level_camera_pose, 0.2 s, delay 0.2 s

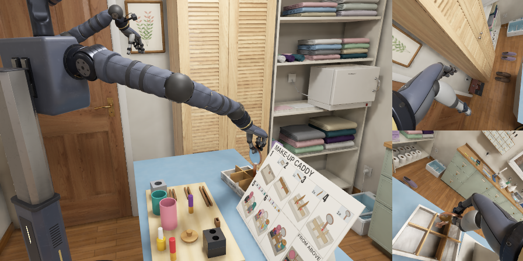R 246 462 1088, 2 100 2, 95 -3 30, 1, tips 14 38 124, 26 53 126, 10 56 125, -10 43 56, -22 42 51. L -333 55 1554, 0 100 0, -49 0 -87, 96, tips 15 12 123, 21 -106 124, 4 -106 125, -13 -107 122, -28 -104 102. Base. Camera 632, -1 32 95, 100 3 0
R561616522502600502595497530001t500500500i500500500m500500500r500500500l500500500 L417514638500600500451500413096t500500500i500500500m500500500r500500500l500500500 B500500500

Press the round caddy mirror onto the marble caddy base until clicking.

R561614522501600502595498530000t505535482i493481491m496484492
